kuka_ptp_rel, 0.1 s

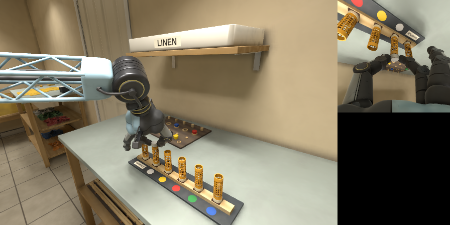R joints 6 -8 -5 104 27 69 -153, 580 7 121, 34 37 -86, -71 71 2, 17, tips 0 -19 175, 30 95 176, 0 21 177, -30 96 176. Torso joints 78. Camera 358 -481 416, 48 81 -33, 85 -52 -5

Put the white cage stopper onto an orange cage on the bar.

PTP_REL {A1 -0.06, A2 0.14, A3 0.02, A4 0.38, A5 0.09, A6 -0.49, A7 -0.17}
GRIP(2.4)
